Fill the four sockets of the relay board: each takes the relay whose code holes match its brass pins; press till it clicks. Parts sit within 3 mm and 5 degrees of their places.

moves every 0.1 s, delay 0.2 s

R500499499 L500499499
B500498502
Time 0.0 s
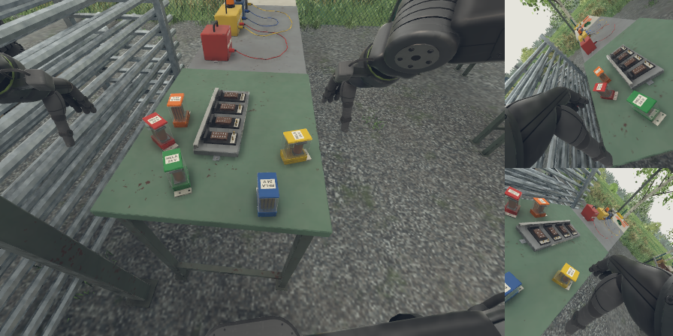C550 R541566344500600500488500599081t513490603i518589604m503590605r489590602l476588586e599501272 L415565334500600500512500401081t513510603i518411604m503410605r489410602l476412586e382510245

B499492508
R501500499 B497483516
B495474525
B494465532
B494457540
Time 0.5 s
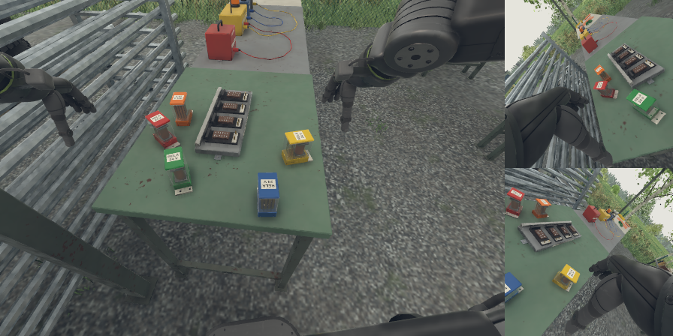C550 R541565343501600500488500599081t513490603i518589604m503590605r489590602l476588586e600501271 L416566334501600500512500401081t513510603i518411604m503410605r489410602l476412586e383510245

L503499499 B494450547
B493444553
B492439558
B492434562
B492431565
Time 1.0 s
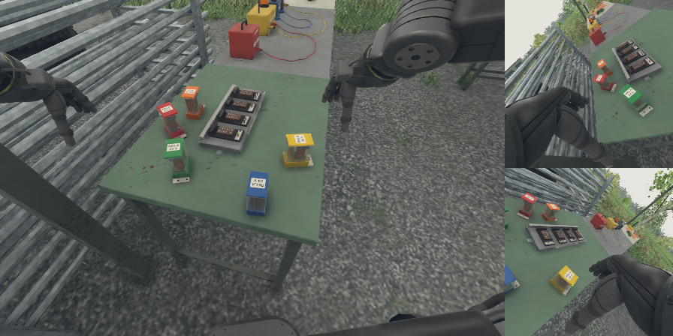C550 R541566344500600500488500599081t513490603i518589604m503590605r489590602l476588586e598502271 L415566334500600500512500401081t513510603i518411604m503410605r489410602l476412586e380510247

L502499499 B491428567
B491427568
B491427569
B492428568
B492430566
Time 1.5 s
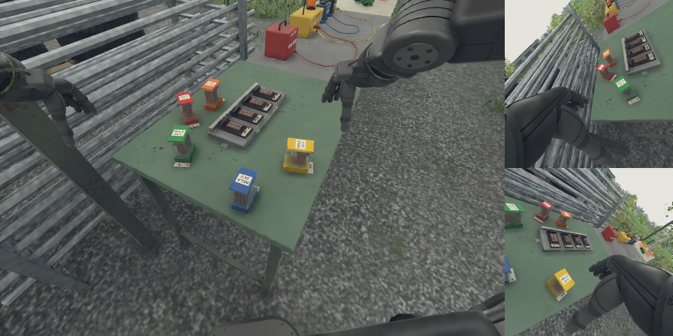C550 R540566344500600500488500599081t513490603i518589604m503590605r489590602l476588586e597501271 L415565334500600500512500401081t513510603i518411604m503410605r489410602l476412586e379510248

B492433563
B492438559
B492443553
B493450547
B494457541
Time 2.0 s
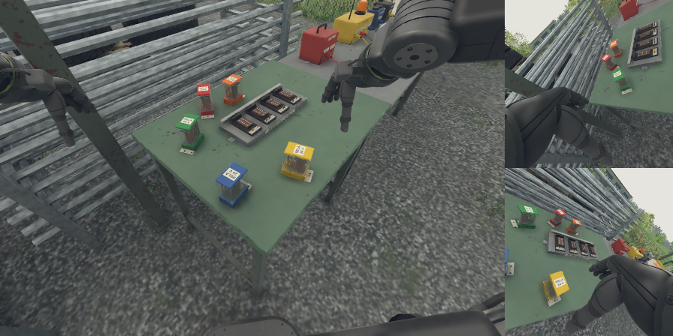C550 R540566344500600500488500599081t513490603i518589604m503590605r489590602l476588586e596501271 L415565334500600500512500401081t513510603i518411604m503410605r489410602l476412586e379510247

B495464534
B496472526
B497481518
B498491509
B500496504
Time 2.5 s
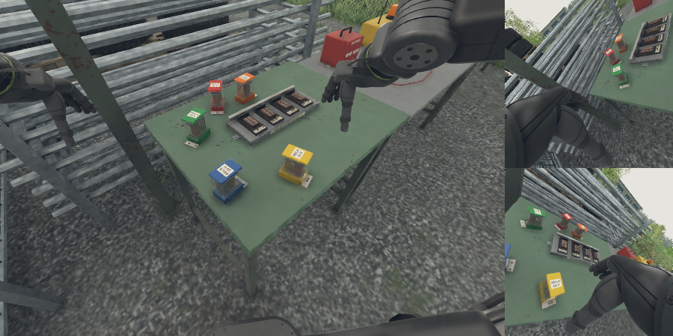C550 R540566344500600500488500599081t513490603i518589604m503590605r489590602l476588586e597501272 L415565334500600500512500401081t513510603i518411604m503410605r489410602l476412586e380510246

B501494506
B502487512
B503480519
B505473525
B506466531
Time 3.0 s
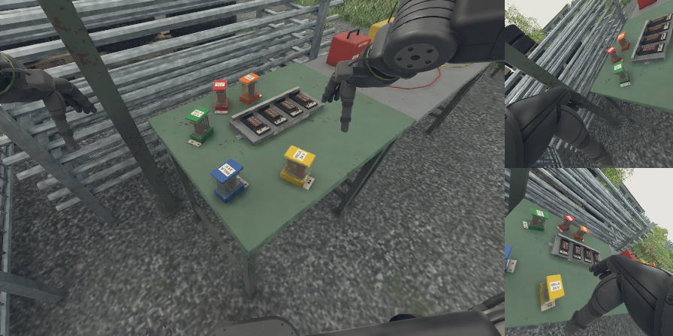C550 R541565344501600500488500599081t513490603i518589604m503590605r489590602l476588586e600501272 L416566334501600500512500401081t513510603i518411604m503410605r489410602l476412586e383510245

B507460536
B508455542
B509450547
B510445552
B511441556
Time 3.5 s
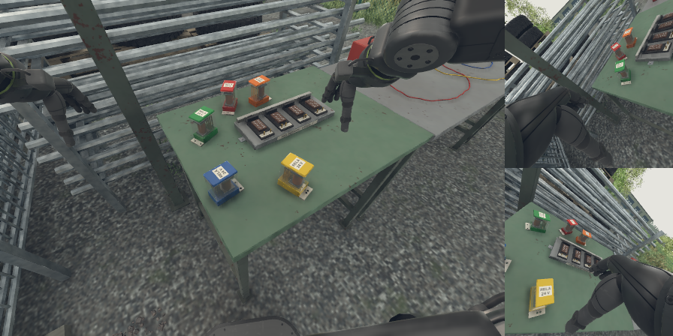C550 R541566344500600500488500599081t513490603i518589604m503590605r489590602l476588586e598501270 L415566334500600500512500401081t513510603i518411604m503410605r489410602l476412586e381510246

B513437560
B514433563
B514430565
B514429567
B515427569
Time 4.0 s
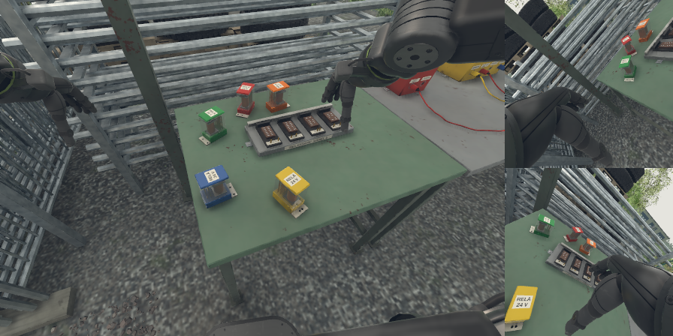C550 R540566344500600500488500599081t513490603i518589604m503590605r489590602l476588586e597501270 L415565334500600500512500401081t513510603i518411604m503410605r489410602l476412586e379510247

B516426570
B516426570
B515427569
B515427569
B515428567
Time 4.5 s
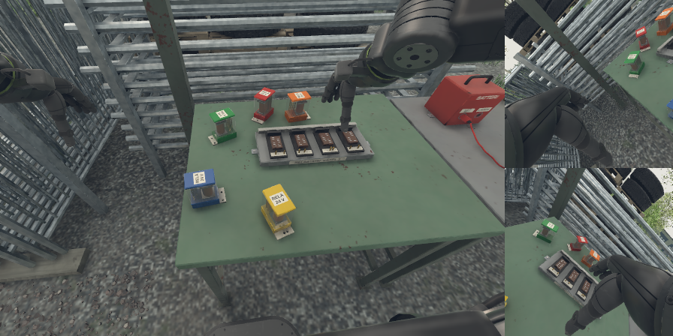C550 R540566344500600500488500599081t513490603i518589604m503590605r489590602l476588586e596501270 L415565334500600500512500401081t513510603i518411604m503410605r489410602l476412586e379510247

R500499498 B514431565
B513434562
B512437559
B511441555
B510446551
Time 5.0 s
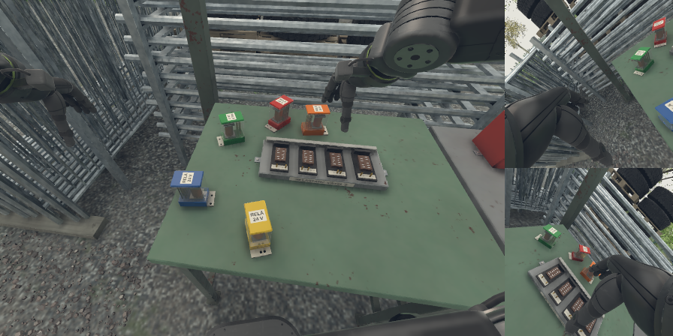C550 R540566344500600500488500599081t513490603i518589604m503590605r489590602l476588586e597501270 L415565334500600500512500401081t513510603i518411604m503410605r489410602l476412586e379510247

B510451547
B509456542
B507462536
B505468530
B504474524
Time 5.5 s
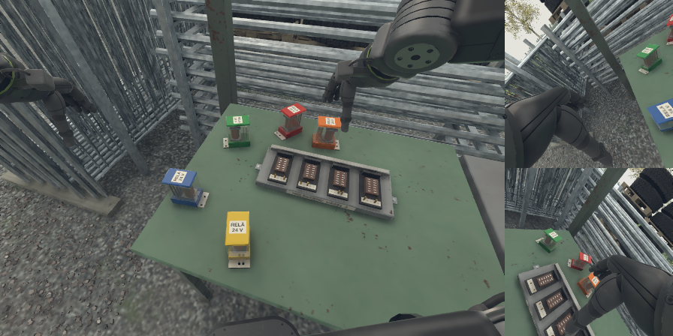C550 R540566344500600500488500599081t513490603i518589604m503590605r489590602l476588586e597501271 L415565334500600500512500401081t513510603i518411604m503410605r489410602l476412586e380510246

B503481518
B502488511
B501494505
hold
hold
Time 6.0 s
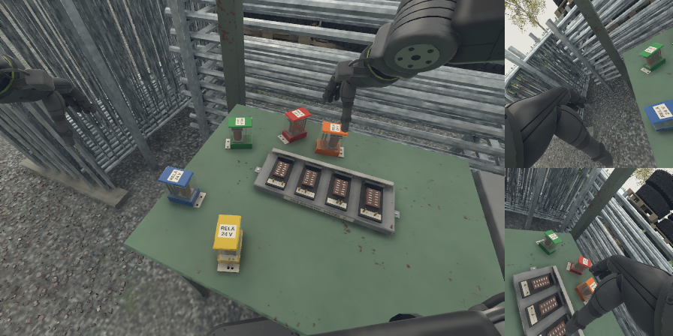C550 R540566343500600500488500599081t513490603i518589604m503590605r489590602l476588586e598501272 L415565334500600500512500401081t513510603i518411604m503410605r489410602l476412586e381510245

hold
hold
hold
hold
R503499499
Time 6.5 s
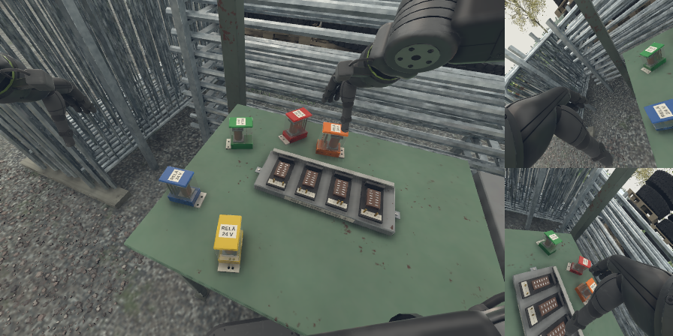C550 R541566343500600500488500599081t513490603i518589604m503590605r489590602l476588586e599501273 L415565334500600500512500401081t513510603i518411604m503410605r489410602l476412586e382510245

R510498499501502501500
R522497499501504502500
R535497498501506504500e522513481
R546499496501507505500e529520474
R553504493501508507500e534529469
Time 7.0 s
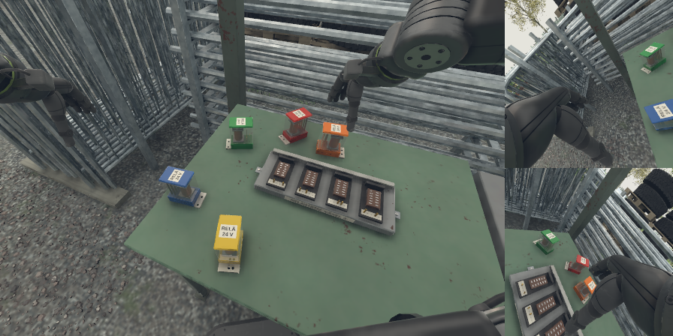C550 R545565344499600501491499600081t513490603i518589604m503590605r489590602l476588586e602503271 L415566334500600500512500401081t513510603i518411604m503410605r489410602l476412586e382510245

R553512490500508510500e538542467
R546522488499505513500e539556470
R531532486498501515500e536567476
R509540485497495517500e530577487
R483545486496488518500e521584502
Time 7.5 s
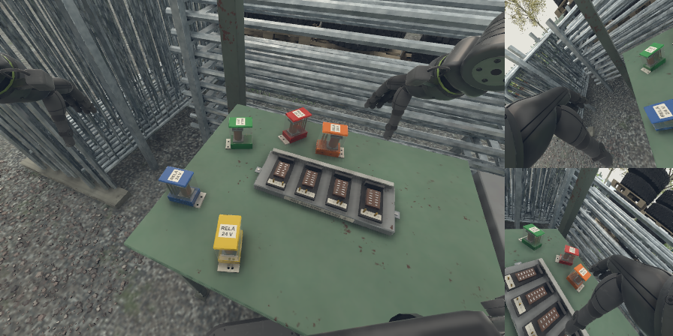C550 R564569341484599502501498600081t513490603i518589604m503590605r489590602l476588586e616517258 L415565334500600500512500401081t513510603i518411604m503410605r489410602l476412586e382510245

R454545487497480518500
R427540487498472516500e498588537
R405531484501466514500e484579553
R390518478504459510500e470565567
R383509469507455505500e459545576
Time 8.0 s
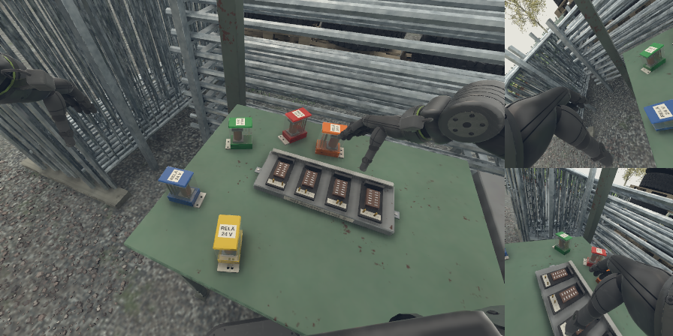C550 R550587335461592490477500597081t513490603i518589604m503590605r489590602l476588586e624551259 L415566334500600500512500401081t513510603i518411604m503410605r489410602l476412586e382510245

R386502459511453501500e449526578
R396500450513453497500e445508575
R412500446515455493500e443493568
R430503445516458490500e444481559
R447506449516462489500e446473549
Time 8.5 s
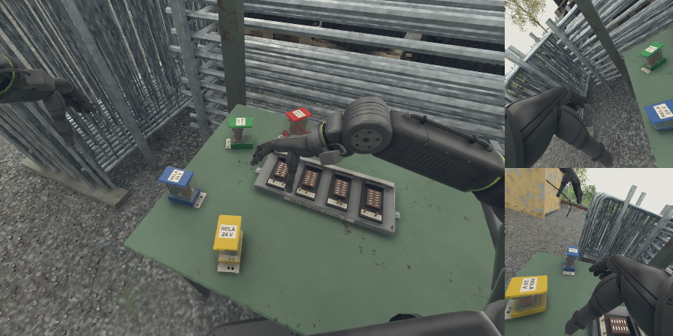C550 R505591320469592477423490563081t513490603i518589604m503590605r489590602l476588586e608570289 L415565334500600500512500401081t513510603i518411604m503410605r489410602l476412586e382509244

R462509456515468488500e452472539
R475510465513474489500e460474528
R485509474510481491500e470478519
R492506483507487494500e480485511
R497503491504493497500e490491506 Le500502501
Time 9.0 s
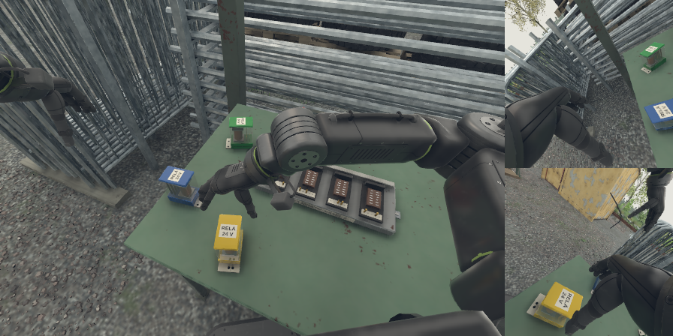C550 R486594302495599489401496516081t513490603i518589604m503590605r489590602l476588586e587561310 L415565334500600500512500401081t513510603i518411604m503410605r489410602l476412586e383510244

R500500496
hold
hold
hold
hold
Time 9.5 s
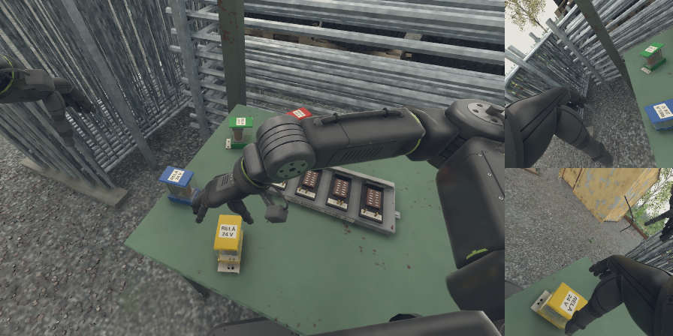C550 R484596299499600493400500507081t513490603i518589604m503590605r489590602l476588586e581556313 L415565334500600500512500401081t513510603i518411604m503410605r489410602l476412586e382510244

hold
hold
R502499499
hold
hold
R501500498
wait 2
R500509499t500501500i500499500m500499500r500499500l500499500
R500518499t500505501i500495501m500495500r500495500l500497502
R501527499t500504501i500494501
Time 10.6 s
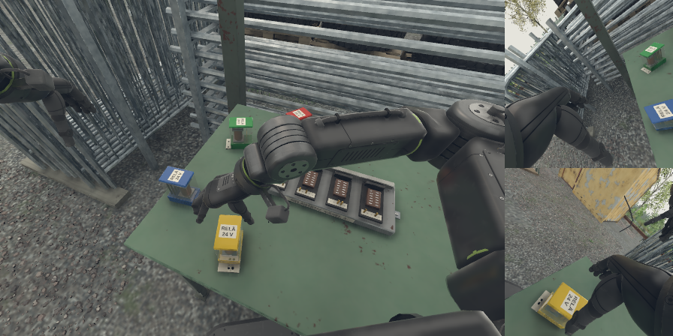C550 R485596299499600493400500507081t513490603i518589604m503590605r489590602l476588586e582556312 L415565334500600500512500401081t513510603i518411604m503410605r489410602l476412586e382510244

R501529499t500506501i500495501m500495500r500495500
R501525499i500498500m500499500r500496500l500497502
R501518499t500511502i500495501m500498500
R501510499t500502500i500499500m500499500r500499500
Rt500508501i500496501m500497500
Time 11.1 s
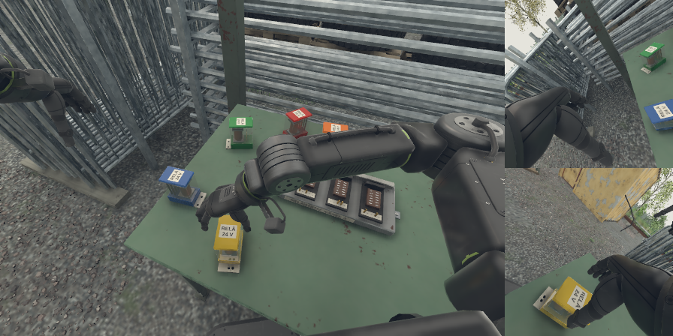C550 R484605299499600493400500507074t513496605i518582606m503584605r490583602l476584588e582562312 L415565334500600500512500401081t513510603i518411604m503410605r489410602l476412586e382510244

Rt500496499i500502499m500498500
Rm500499500
hold
R500500499i500501500
R500504500
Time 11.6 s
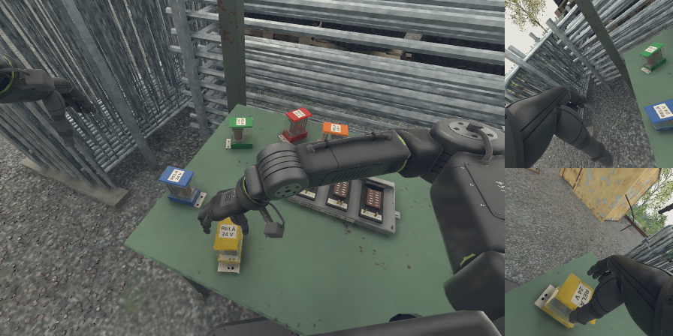C550 R484608299499600493400500507069t513500605i518581605m503582605r490582602l476583589e582564312 L415565334500600500512500401081t513510603i518411604m503410605r489410602l476412586e382510244

R500511500
R501518500t500501500i500499500r500497500l501497501
R501522499t500508501i500495501m500498500
R501521499t500501500i500498500r500498500l500501500
R501517499t500505500i500494500m500492500r500494500l500498501
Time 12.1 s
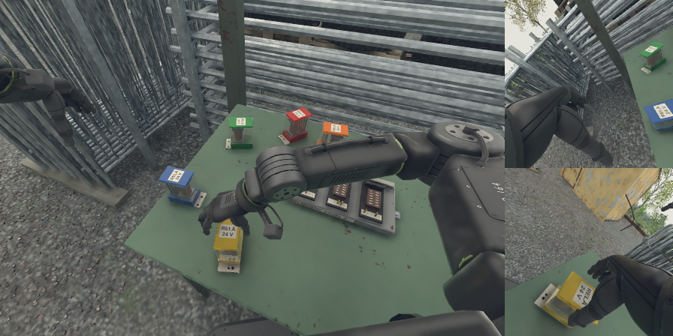C550 R484610299499600493400500507072t513498605i518582605m503582605r490582602l476583589e582566311 L415565334500600500512500401081t513510603i518411604m503410605r489410602l476412586e382510244

R501512499t500508499i500490499m500488500r500489500l500492502
Rt500509500i500489500m500488500r500488500l500492502
Rt500510500i500489500m500488500r500488500l500491501
Rt500498500i500498500m500498500r500495500l500493500
Rt501512499i500495499m500498499r500499500l500494500
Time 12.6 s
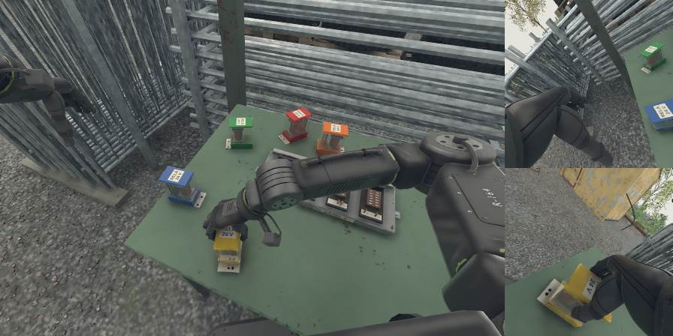C550 R484618299499600493400500507050t513508605i518570605m503570605r490570602l477574591e582570310 L415565334500600500512500401081t513510603i518411604m503410605r489410602l476412586e382510244

Rt501527495i500489498m500496498r500498499
R502498499t502537490i500484497m500492498r500496499
R502488499t502535491l500497500
R504475501t502536490i499481496m500489498l500496501
R517461508500501500500
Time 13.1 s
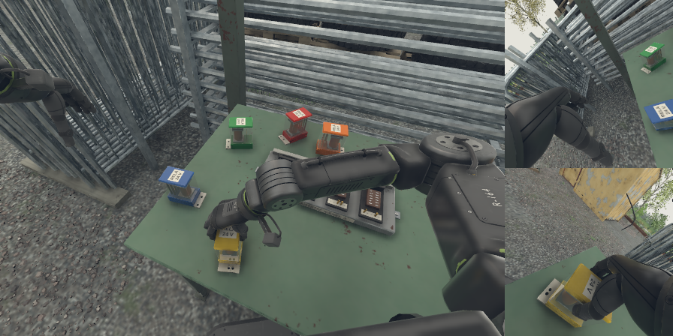C550 R484618299500600493400500507045t513510605i518568605m503568605r489568602l477567591e582570310 L415565334500600500512500401081t513510603i518411604m503410605r489410602l476412586e382510244

R534454516500502500500l501497500e533465487
R553460525500505500500l501499500
R565471532500508500500
R573482536500510500500
R576488538500511499500t500535490l501498500
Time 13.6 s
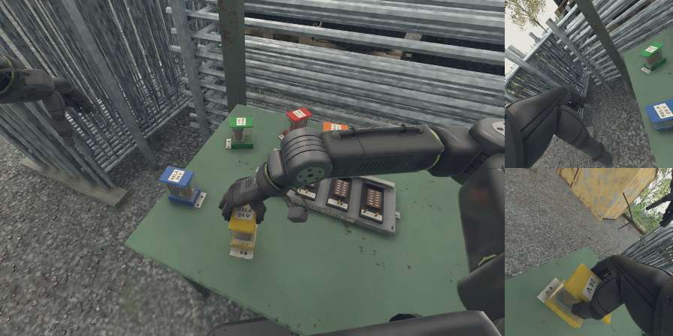C550 R494605304499600493400500510045t514510605i517568605m503567605r489567602l477566592e592561306 L415566334500600500512500401081t513510603i518411604m503410605r489410602l476412586e383510244

R576491538500511499500
R576492538500511499500
R576492539500511500500t499535490m501490498
R577492539500511500500
R577493538500510499500
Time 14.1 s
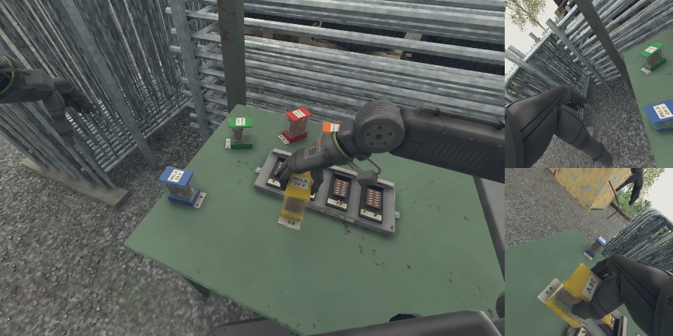C550 R524599319498600493403500525045t514510605i517568605m503567605r489567602l477566592e613556285 L415565334500600500512500401081t513510603i518411604m503410605r489410602l476412586e382510244

R574495537500509499500
R563502531501506499500
R549509524501504499500t498534490i501481497r501496500
R530514514
R515514506
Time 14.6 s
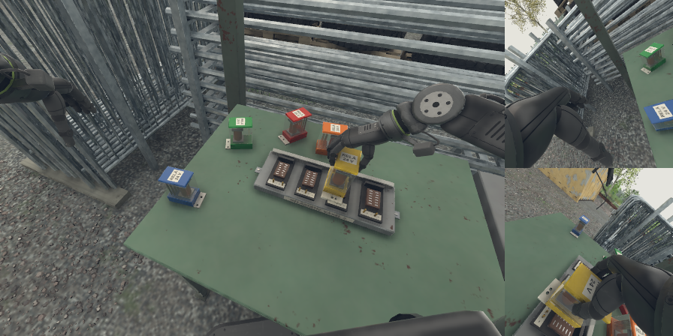C550 R556598336497600493407499538045t514510605i517567605m503567605r489567602l477566592e620555271 L415565334500600500512500401081t513510603i518411604m503410605r489410602l476412586e382510244

R504510501
hold
hold
hold
hold
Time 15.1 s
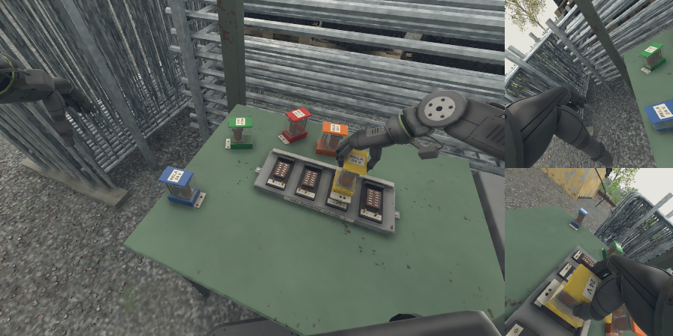C550 R562603339497600494408500539045t512509605i518567605m503567605r490568602l477567592e621555270 L415565334500600500512500401081t513510603i518411604m503410605r489410602l476412586e382510244

hold
hold
hold
R498497499t501534491i499483497l499498500
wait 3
R500498498l500497500
hold
R500500498
R500502498500499500500
R500504498
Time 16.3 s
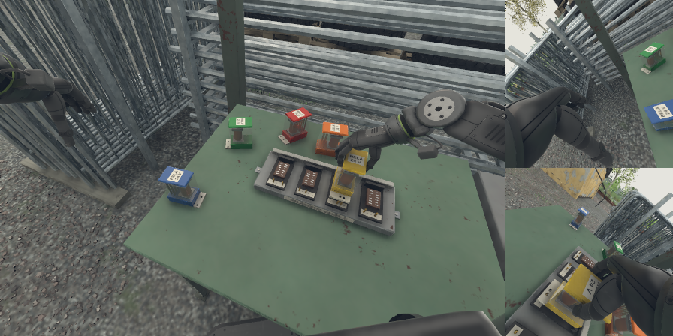C550 R561603339497600494408500539045t512509605i517567605m503567605r490567602l476567591e621555270 L415565334500600500512500401081t513510603i518411604m503410605r489410602l476412586e382510244

R500505498
R500505499
R500505499
R499505499
R499505499
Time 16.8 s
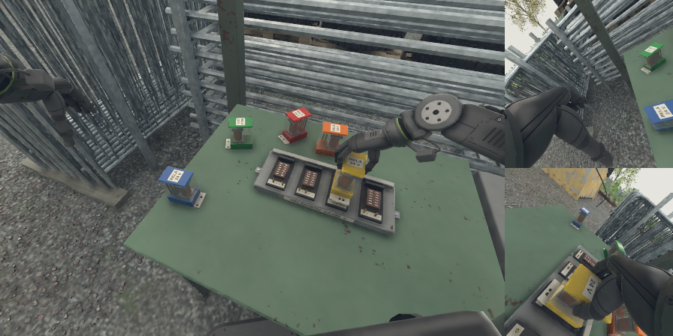C550 R562605339497600493408500538045t512509605i517567605m503567605r490567602l476567591e621556270 L415565334500600500512500401081t513510603i518411604m503410605r489410602l476412586e382510244

R499505499
R500505499
R500505498
R500505498e500498502
R500505499
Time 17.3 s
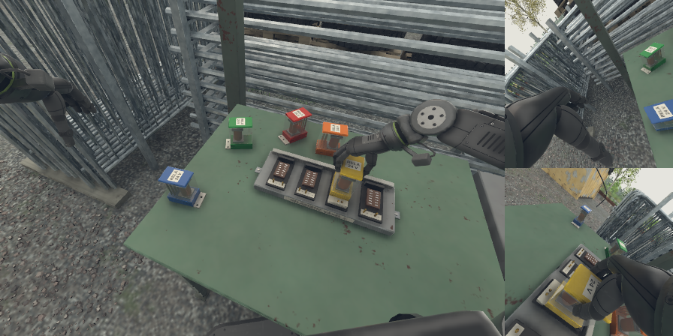C550 R561608339497600493408500538045t512509605i517567605m503567605r490567602l476567591e621557271 L415565334500600500512500401081t513510603i518411604m503410605r489410602l476412586e382510244

R500505499
R500508499t502535490l501496500
R500510499
R500512499
R500498500
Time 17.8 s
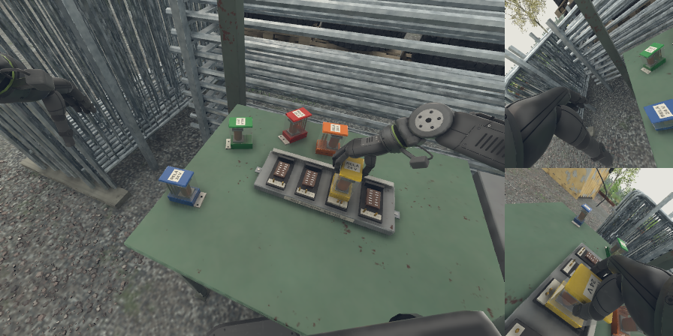C550 R562610339497600494408500538045t512509605i517567605m503567605r490567602l476567591e621556272 L415565334500600500512500401081t513510603i518411604m503410605r489410602l476412586e382510245

R500497499t503536490i500482496r500495499
hold
hold
hold
hold
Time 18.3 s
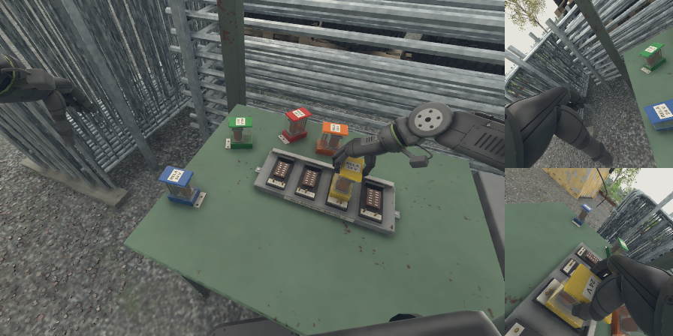C550 R562610339498600494407500538045t513509604i518566605m503567605r490567602l477566591e621556271 L415565334500600500512500401081t513510603i518411604m503410605r489410602l476412586e382510245

R500497498500500500500
R500495498
R500494498t501535491
hold
hold
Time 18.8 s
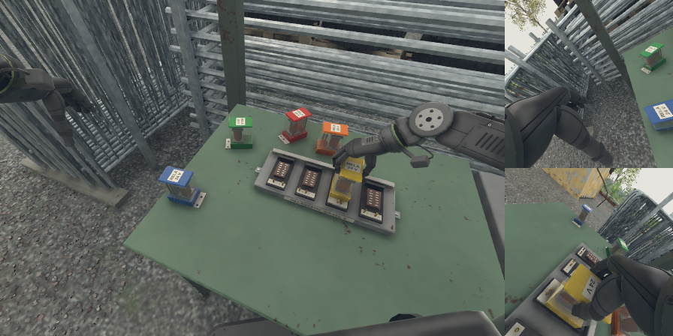C550 R562609339498600493407500538045t513509604i518566605m503567605r490567602l477566591e621556271 L415565334500600500512500401081t513510603i518411604m503410605r489410602l476412586e382510244

R499497498t501527495i499487498m500493499r500497500l500498500
Rt500509500i500495500m500497500r500499500l500499500
Rt500499500i500501500m500501500r500501500l500501500
R500496498t500499500r500501500l500501500
R500495499t500499500i500502500m500502500r500502500l500502500
R500493499t500498500i500502500m500502500r500503500l500503500
R500484500t501495499i500505500m500505500r500505500l500507500
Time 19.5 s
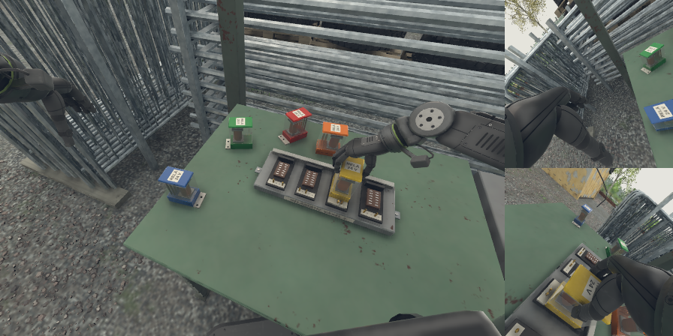C550 R561609339497600493407500538049t513507605i518568605m503568606r489568602l477567591e621556271 L415565334500600500512500401081t513510603i518411604m503410605r489410602l476412586e382510244

R498475503t500492500i500510500m500510500r500510500l500511499
R493466519500502500500t500491500i500512500m500512500r500512500l500511497
R486464537500505500500t499494500i500507500m500508500r500508500
R479475557500512500500t500498500
R474488569500520500500l500500501e469499552
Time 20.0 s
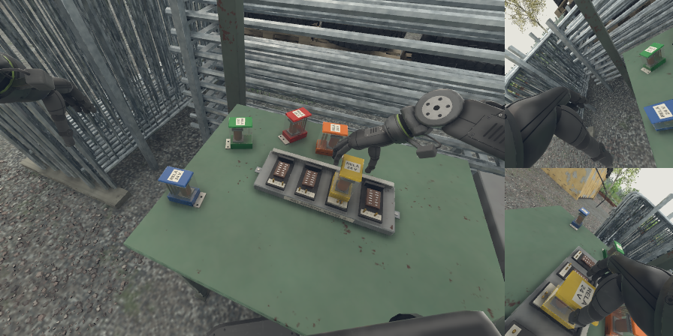C550 R561602341497600494408500538068t513498605i518579606m503578606r489578603l477579590e620555272 L415565334500600500512500401081t513510603i518411604m503410605r489410602l476412586e382510245

R472500575501525500500t500501500e463500553
R472505577501528500500e458498552
R472507577502528500500l500501500
R471509577502529499500
R471511577502528499500
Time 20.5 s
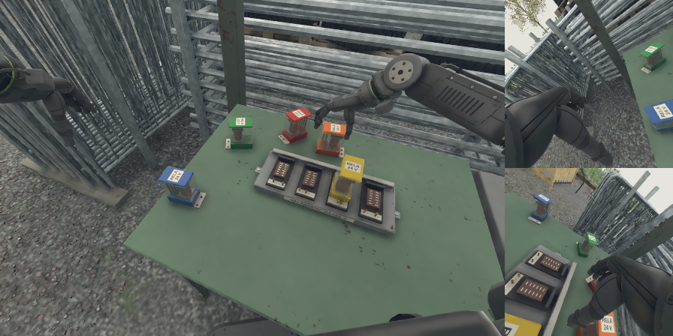C550 R553596365496600493418500558072t513497605i518581606m503582606r489582603l477581589e607555293 L415565334500600500512500401081t513510603i518411604m503410605r489410602l476412586e382510244

R472513575502526499500
R477518562502519499500
R483521546503512499500
R491522526
R496519511
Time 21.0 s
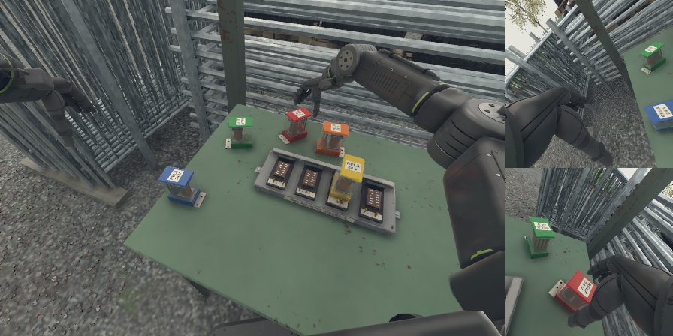C550 R540601400493600495448501586072t513497604i518581606m503582606r489582603l477582589e581556313 L415565334500600500512500401081t513510603i518411604m503410605r489410602l476412586e382510244

R500513502
hold
hold
R501501499500500500500
hold
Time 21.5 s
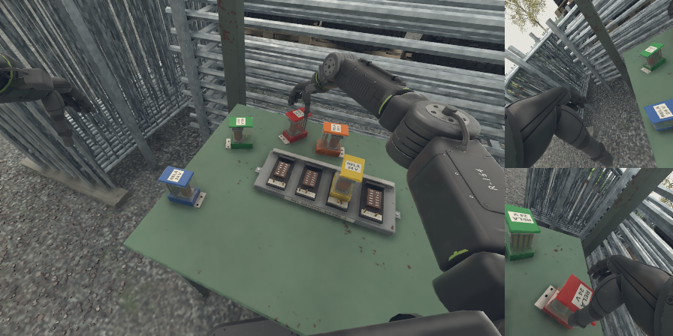C550 R538608407494600497453500588072t513497604i518581606m503582606r489582603l477582589e570560316 L415565334500600500512500401081t513510603i518411604m503410605r489410602l476412586e382510244

hold
hold
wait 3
R501499497
hold
hold
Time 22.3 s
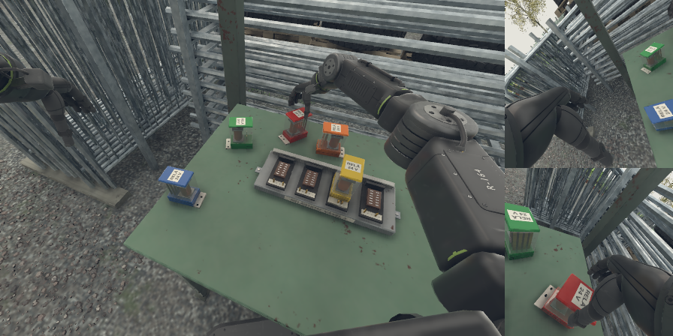C550 R538608407494600497453500588072t513497604i518581606m503582606r489582603l477582589e570560316 L415565334500600500512500401081t513510603i518411604m503410605r489410602l476412586e382510244

hold
hold
R501506498
R501513499t500503500i500498500m500498500r500498500l500498501
R501520499t500504501m500500499r500497500
